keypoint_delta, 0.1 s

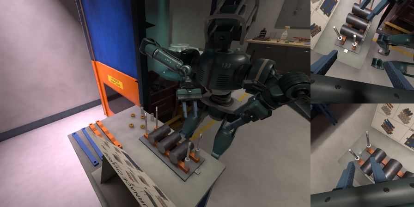R 158 392 532, 5 77 -64, -100 0 -7, 36. L 300 343 436, -44 83 34, 61 0 79, 110. Base. Camera 1369, -1 52 85, 100 2 0

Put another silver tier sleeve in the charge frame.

R500500500500500501500500501 L500500501500500499500499499 B492504440
